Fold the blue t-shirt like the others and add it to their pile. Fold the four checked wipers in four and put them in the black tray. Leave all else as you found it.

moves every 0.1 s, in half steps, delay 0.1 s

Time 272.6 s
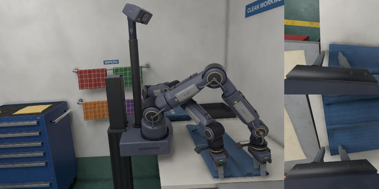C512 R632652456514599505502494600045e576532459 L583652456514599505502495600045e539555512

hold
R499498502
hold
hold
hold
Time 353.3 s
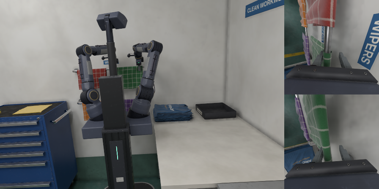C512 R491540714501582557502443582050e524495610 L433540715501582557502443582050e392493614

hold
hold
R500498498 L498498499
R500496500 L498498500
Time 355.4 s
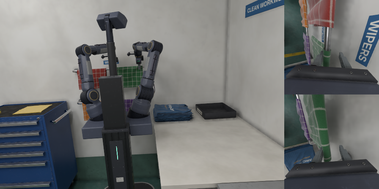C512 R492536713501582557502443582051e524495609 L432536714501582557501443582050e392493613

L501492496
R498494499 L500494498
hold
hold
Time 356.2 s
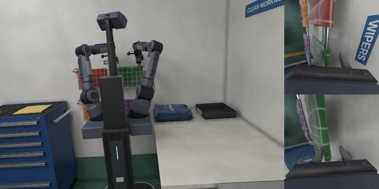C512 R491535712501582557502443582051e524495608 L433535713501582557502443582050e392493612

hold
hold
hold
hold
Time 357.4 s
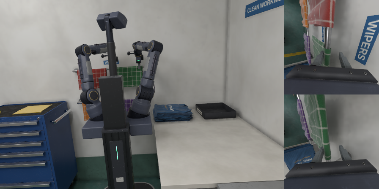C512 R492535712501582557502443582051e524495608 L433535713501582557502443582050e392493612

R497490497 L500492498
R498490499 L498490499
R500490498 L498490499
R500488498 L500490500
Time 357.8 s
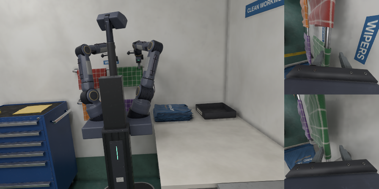C512 R491534711501582557502443582051e524495608 L432534712501582557501443582051e392493612

R498488500 L500488500
R498488500 L500488500
R499488502 L499488502
R499486502 L499488502
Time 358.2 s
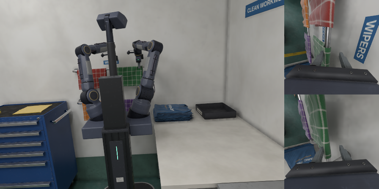C512 R491533711501583556502444583052e524495608 L433533711501583556502444583051e392493612

R499488504 L497490505
R500490506 L497492505
R500494506 L500496506
R499498504 L499498504
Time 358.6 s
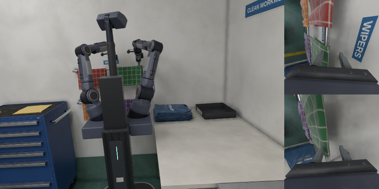C512 R491531710501582557502443582051e524494608 L433531711501582557501443582050e392493612

hold
hold
hold
hold
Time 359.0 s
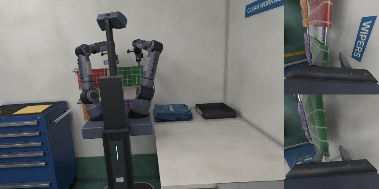C512 R491531711501582557502443582051e524495608 L433531712501582557501443582050e392493612

hold
hold
hold
hold
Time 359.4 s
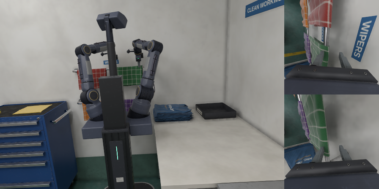C512 R491531711501582557502443582051e524495608 L433531712501582557501443582050e392493612

hold
hold
hold
hold
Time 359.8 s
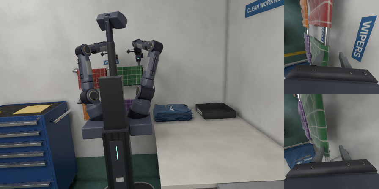C512 R491531711501582557502443582051e524495608 L433531712501582557501443582050e392493612

hold
hold
hold
hold
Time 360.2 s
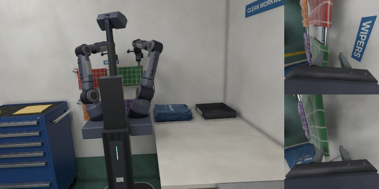C512 R491531711501582557502443582051e524495608 L433531712501582557501443582050e392493612

hold
hold
hold
hold
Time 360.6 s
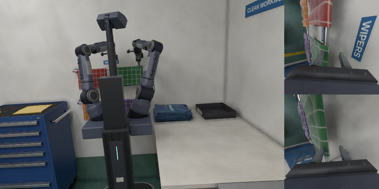C512 R491531711501582557502443582051e524495608 L433531712501582557501443582050e392493612

hold
hold
hold
hold
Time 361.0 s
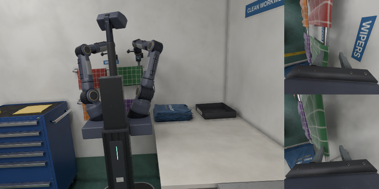C512 R491531711501582557502443582051e524495608 L433531712501582557501443582050e392493612

hold
hold
hold
hold
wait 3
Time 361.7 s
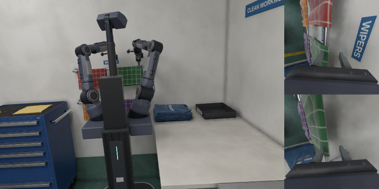C512 R491531711501582557502443582051e524495608 L433531712501582557501443582050e392493612

hold
R499496494496500499500 L497496495496500501500
R497490486489500499500 L495490487488502501500
R496494483482498501500 L497496482480502501500
R497502480475498500500 L499504480475500500500
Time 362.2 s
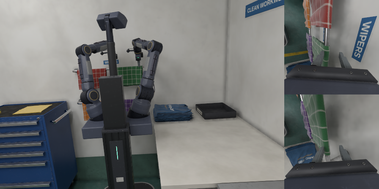C512 R491530709501586550501450586050e523495610 L432530710501586550502450586050e393493614

R500508484471500501500 L500508484473500501500
R499512488473500501497 L499512488473500501500
R499516494479500499500 L500516494480500501500
R500520500485500500496 L500520500485500500496
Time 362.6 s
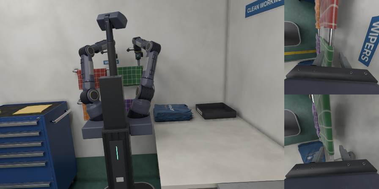C512 R491532707501594533501467594050e521496617 L432532708500594533502467594050e396495620

R500526506490500501500 L500526506488500501500
R501530510490500501500 L498530509488500501500
R500518506 L498520507
R498504500
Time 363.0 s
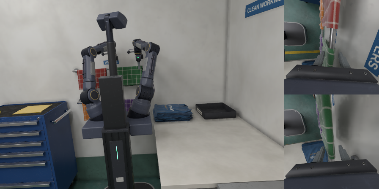C512 R491538709501596526501474596046e519498622 L432538710500597526503474596046e398497625

R499498494500500500500
R499498496
hold
hold
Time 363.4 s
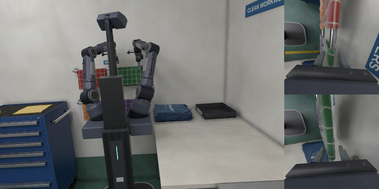C512 R491538709500596526501474596046e519498622 L432538710500596526503474596046e398497625

hold
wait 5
R499498496500500500490 L499498496500500500490
hold
hold
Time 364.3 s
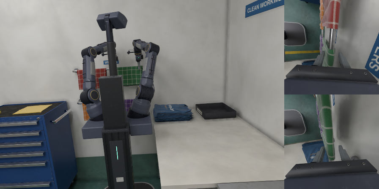C512 R491538709500597526501474597046e519498622 L432538710500596526503474596044e398497625

hold
hold
hold
R500498498500500500492 L500500498500500500492
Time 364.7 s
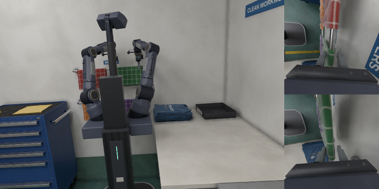C512 R491538709500597526501474597036e519498622 L432538710500596526503474596036e398497625

hold
hold
hold
R500500498500500500492 L500498498500500500492
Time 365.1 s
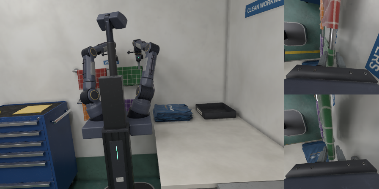C512 R491538709500597526501474597028e519498622 L432538710500597526503474596028e398497625

hold
L498498500
hold
R500498500502500500490 L498498500502500500490
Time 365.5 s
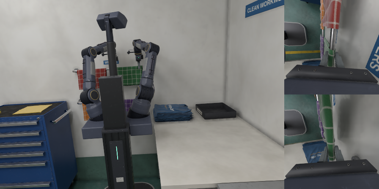C512 R491538708500597526501474597021e519498622 L432538709500597526503474597021e398497625

R500498500502500500490 L498498500502500500490
R500498500502500500490 L498498500500500500490
R500498500502500500490
R500498500502500500490
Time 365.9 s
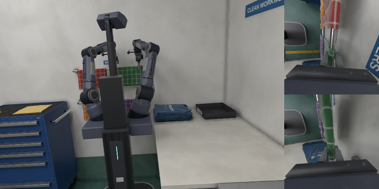C512 R491538708500597526501474597020e519498622 L432538709500597525502475597020e398497625

L498498500502500500500
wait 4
R500496500 L498496500
R500494500 L498494500
R500492500 L498492499
R500490498 L498490499
R500488498 L498488499
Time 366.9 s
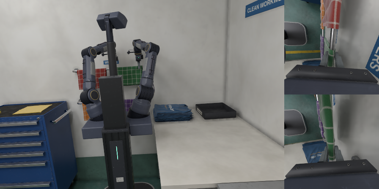C512 R491538708501597526501474597020e519498622 L432538709500597525502475597020e398497625

R500486498502500500500 L499486496
hold
hold
hold
R500484498 L499484496
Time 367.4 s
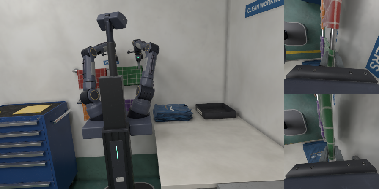C512 R491538708501597525501475597020e519498622 L432538709500597525502475597020e398497625

L499482496
R499482496 L499482496
R499480496 L499484496
R499478496 L499484496
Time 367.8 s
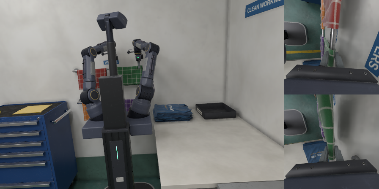C512 R491537708501597525501475597020e519497622 L432537709500597525502475597020e398497625

L499484496
R499482496 L499484496
R499482496 L499484496
R499482496 L499482496
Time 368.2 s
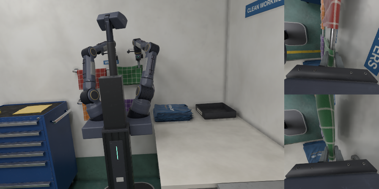C512 R491535708501597525501475597019e519497622 L432536709501597525503475597020e398497625

R500484498 L499482496
R500492500500500500492 L498494500502498500493
R500500502500500500494 L499504502500500500494
R500496498500500500494 L499498496500500500494
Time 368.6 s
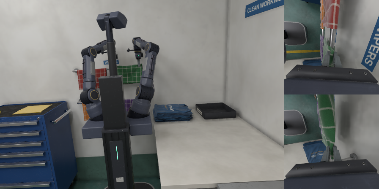C512 R491533707501597526501474597011e519497622 L432533708501596526502474596010e399497625

R499496496500500500494 L499496496500500502495
R499494496 L499494496
R500494494 L500498492
L500498492
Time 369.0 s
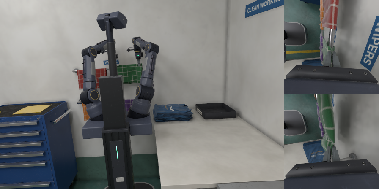C512 R491532708501596526501474596005e519497622 L432532709500596527502473596005e399497624

R499498494
R499500496500500500490 L499500496498500500490
hold
hold
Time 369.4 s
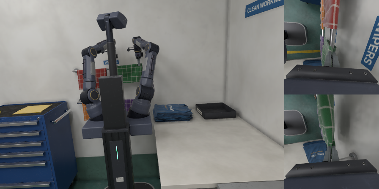C512 R491532707501596526501474596002e519497622 L432532708500597526502474596003e399497625

hold
hold
hold
hold
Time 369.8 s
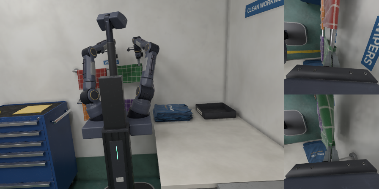C512 R491532707501596526501474596002e519497622 L432532708500597526502474597003e399497625

hold
hold
hold
hold
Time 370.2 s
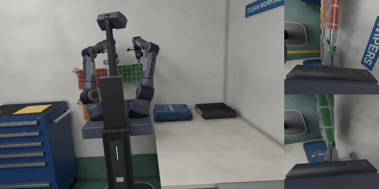C512 R491532707501596526501474596002e519497622 L432532708500597526502474597003e399497625

hold
hold
hold
hold
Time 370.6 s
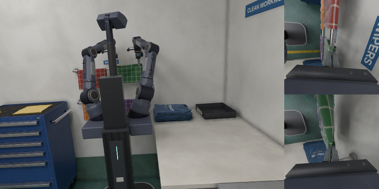C512 R491532707501596526501474596002e519497622 L432532708500597526502474597003e399497625

hold
hold
hold
hold
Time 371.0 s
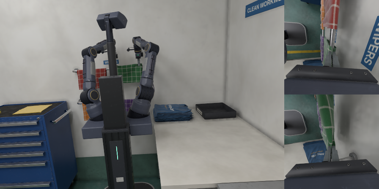C512 R491532707501596526501474596002e519497622 L432532708500597526502474597003e399497625

hold
hold
hold
hold
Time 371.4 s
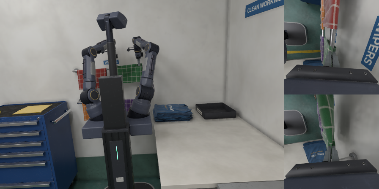C512 R491532707501596526501474596002e519497622 L432532708500597526502474597003e399497625

R497474488506500499500 L499472490506500499500
R497450480510502499500 L499448480512500499500
R498446468513502501500 L500446469514500498500
R499462463510500499500 L499460465510500499500
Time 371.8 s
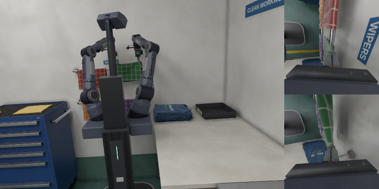C512 R491525705501595531502469595002e519496619 L432525706501595531502469595003e398496622

R497474457508500500500 L499474457506500500500
R497480449 L497480449504500499500
R499484438502500500500 L497484439504500499500
R498488435502500500500 L498486435
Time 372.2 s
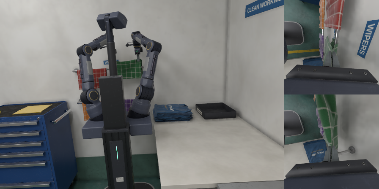C512 R491520695501593536502464593002e522494610 L432520696501593536502464593003e394493614

R498492436 L498492436
R497498441 L497500441
R496510443498500500500 L498510443
R497522441496500501500 L499522440496500499500
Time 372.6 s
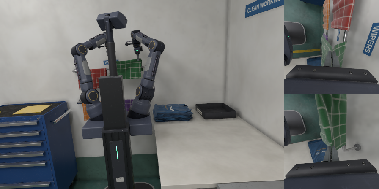C512 R490520681501593536502464593002e527494597 L431520682501593537502463593003e385492602

R500534442494500500500 L500534442494500500500
R499542449494500500500 L499542449492500500500
R498548461494500500500 L498548461
R499548471494500500500 L497548472494500500500
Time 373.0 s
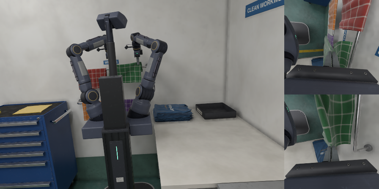C512 R490529670501595532502468595002e530495588 L431529671501595532502468595003e379492597

R500548484494500501500 L497548482494500501500
R499546490494500501500 L499546490494500501500
R500548492 L500550494496500499500
R499550494496500501500 L500550494496500499500
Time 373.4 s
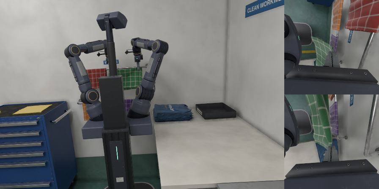C512 R490538668501596529502471596002e531495586 L431538669501596529502471596003e378492596

R498554492496500499500 L498552492496500499500
R500554494496500499500 L499554494496500501500
R500556494496500501500 L499558494496500501500
R500560494494500501500 L500560494496500499500
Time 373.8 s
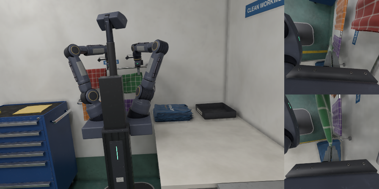C512 R490550667501597526502474597002e531495586 L431550668501597526502474597003e377493596

R499562494 L501562496496500499500
R499564496496500499500 L499564496496500499500
R501564496496500499500 L499566496496500501500
R499562496496500501500 L501562496496500501500
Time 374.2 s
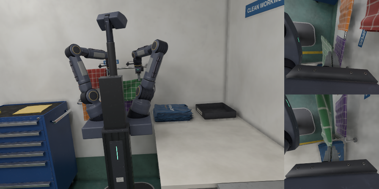C512 R490566666501598522502478598002e530495588 L431566668501598522502478597003e379492598

R499538496 L501538496
hold
hold
hold
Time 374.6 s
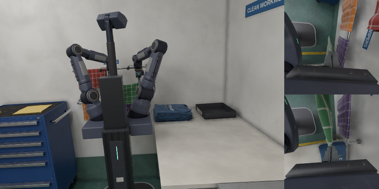C512 R490571666501598521502479598002e530495589 L431571667500598521502479598003e380492600

R500500498
hold
hold
hold
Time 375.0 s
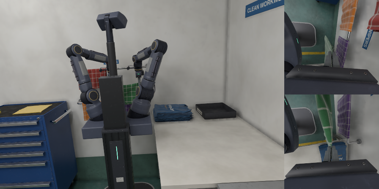C512 R490571666501598521502479598002e530495589 L431571667500598521502479598003e380492599

B500500498
B501500494
L500500498 B501500487
B502500480
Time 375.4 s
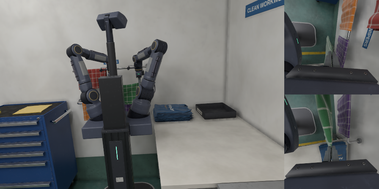C512 R492571666501598521504479598002e530495588 L433571668501598521504479598003e380492601

B503500474
B503500467
B504500460
B504500453
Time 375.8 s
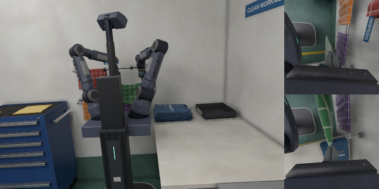C512 R500571663503598521513479597002e531495582 L442571670503598521513479597003e383492609

B505500447
B505500443
R500498498 B506500439
B507500433
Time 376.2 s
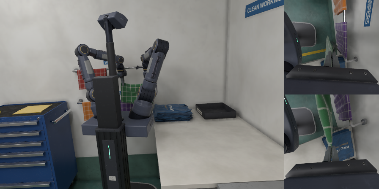C512 R514571655506598520529479593002e531495570 L458571673506598520529479593003e390492622

B507500428
B507500424
B508500420
B508500418
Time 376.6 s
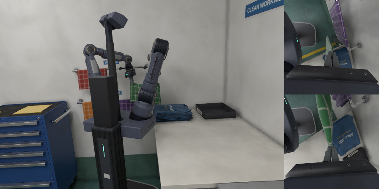C512 R528571644510598518547479586002e529495560 L477571672510598519546479586003e398492633

B508500419
B508499417
B508499415
B508500413
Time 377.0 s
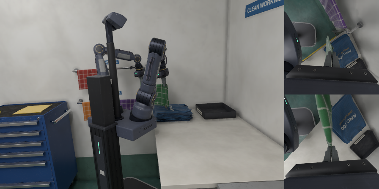C512 R545571624515598515569479569002e521495540 L503571665515598515568479570003e419492651

B508500414
B508500416
B509500416
B508500418
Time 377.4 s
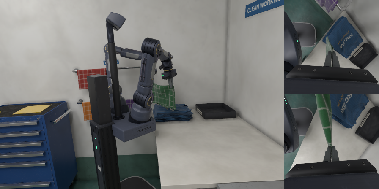C512 R554571602518598511584479550002e510495527 L524571652518598511584479550003e439492660

B508500422
B507500424
B507500427
B507499432
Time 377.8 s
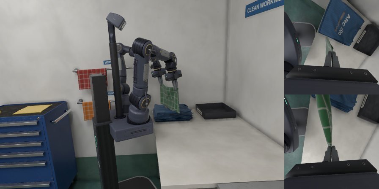C512 R557571581520598506593479529002e497495518 L539571637520598507593479530003e459492663

B507500436
B505500441
B505500446
B505500452
